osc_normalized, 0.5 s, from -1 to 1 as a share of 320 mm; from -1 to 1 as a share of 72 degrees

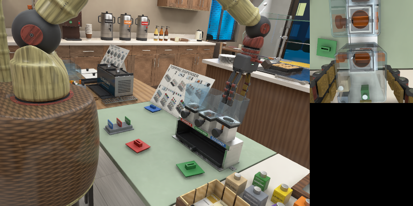R 640 -359 1051, -5 7 -100, 98 -17 -7, 77. Base. Camera -195 -728 1337, 67 65 -36, 72 -69 8

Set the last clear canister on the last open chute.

[-0.010, 0.011, -0.023, -0.033, -0.024, 0.005, -0.04, 0.000, 0.000, 0.000]
